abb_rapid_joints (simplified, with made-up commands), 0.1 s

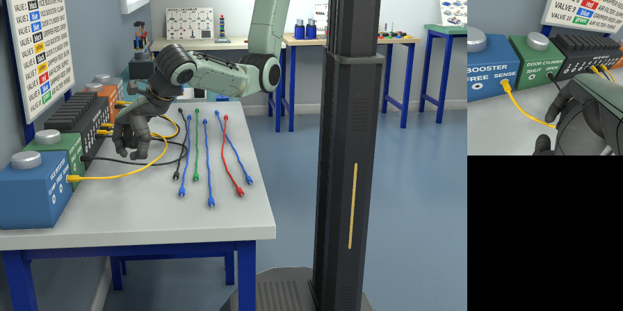R joints -53 13 96 -36 -102 97, 481 333 942, 13 19 -97, 65 -76 -7, 11, tips 22 35 128, 23 78 130, 8 52 89, -14 48 80. Torso joints 768. Base. Camera 275 1443 1357, -3 -94 -35, -100 4 -1
MoveAbsJ [-53.0,12.8,96.2,-36.0,-102.3,97.1], v10, fine, tool0;
g_MoveTo 11.1;
Set_thumb [22.3,34.9,128.4];
Set_index [23.3,77.8,130.5];
Set_middle [8.3,52.4,89.0];
Set_ring [-13.6,48.2,79.5];
Set_torso [768.3];
Set_base [0.0,0.0,0.0];

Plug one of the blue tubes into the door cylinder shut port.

MoveAbsJ [-54.2,7.6,102.7,-34.9,-98.5,89.9], v300, fine, tool0;
g_MoveTo 11.3;
Set_thumb [22.3,34.7,128.5];
Set_index [22.9,77.8,130.4];
Set_middle [8.2,52.4,89.1];
Set_ring [-13.6,48.4,79.1];
